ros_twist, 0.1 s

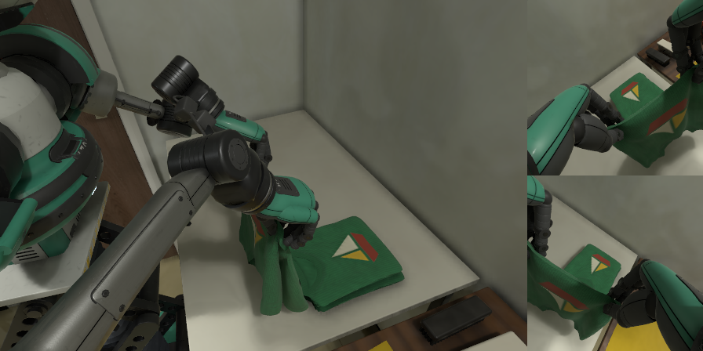R 403 -173 1063, -10 16 -98, 98 19 -6, 1, tips 17 36 125, 22 52 126, 4 51 125, -13 47 122, -28 49 109. L 389 -25 1063, -2 -17 -98, -100 7 1, 3, tips 11 -36 125, 22 -53 126, 3 -55 126, -13 -49 122, -27 -49 109. Base. Camera 330 -482 1419, 14 78 -62, 97 -24 -8

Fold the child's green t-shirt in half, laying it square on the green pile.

right_twist: {linear: {x: 0.006, y: 0.001, z: -0.114}, angular: {x: 0.00, y: 0.00, z: 0.00}}
right_gripper: {position: 0.000}
right_thumb: {thumb_x: 0.000, thumb_y: 0.000, thumb_z: 0.000}
right_index: {index_x: 0.000, index_y: 0.000, index_z: 0.000}
right_middle: {middle_x: 0.000, middle_y: 0.000, middle_z: 0.000}
right_ring: {ring_x: 0.000, ring_y: 0.000, ring_z: 0.000}
right_little: {little_x: 0.000, little_y: 0.000, little_z: 0.000}
left_twist: {linear: {x: 0.007, y: 0.001, z: -0.115}, angular: {x: 0.00, y: 0.00, z: 0.00}}
left_gripper: {position: 0.000}
left_thumb: {thumb_x: 0.000, thumb_y: 0.000, thumb_z: 0.000}
left_index: {index_x: 0.000, index_y: 0.000, index_z: 0.000}
left_middle: {middle_x: 0.000, middle_y: 0.000, middle_z: 0.000}
left_ring: {ring_x: 0.000, ring_y: 0.000, ring_z: 0.000}
left_little: {little_x: 0.000, little_y: 0.000, little_z: 0.000}
cmd_vel: {linear: {x: 0.000, y: 0.000}, angular: {z: 0.00}}
